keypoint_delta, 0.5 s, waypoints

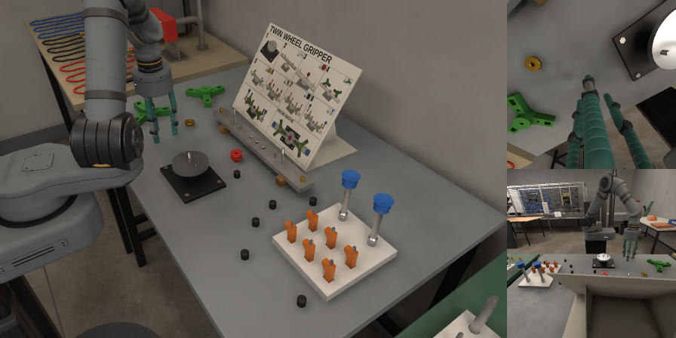R -267 616 942, 0 100 1, 67 1 -75, 54. Base. Camera 1523, 0 63 78, 100 0 0

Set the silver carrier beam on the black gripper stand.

R695484481456501501546499498
